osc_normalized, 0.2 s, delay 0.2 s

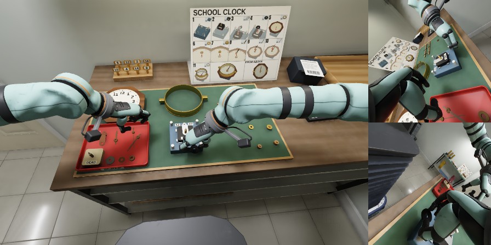R 369 -63 66, 3 1 -100, -12 99 0, 12, tips 14 22 91, 14 56 91, 6 37 61. L 437 110 109, 1 -1 -100, -51 86 -1, 18, tips 14 -18 90, 14 -61 91, 5 -37 62. Base. Head -5 46. Camera 147 -7 520, 58 -6 -81, -8 -100 1

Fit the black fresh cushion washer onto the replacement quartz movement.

[0.118, 0.033, 0.055, 0.000, 0.016, -0.036, 0.72, 0.000, 0.000, 0.000, 0.000, 0.000, 0.000, 0.000, 0.000, 0.000, 0.000, 0.000, 0.000, 0.000, 0.000, 0.000, 0.54, 0.000, 0.000, 0.000, 0.000, 0.000, 0.000, 0.000, 0.000, 0.000, 0.000, 0.000, 0.000, 0.000, 0.000]
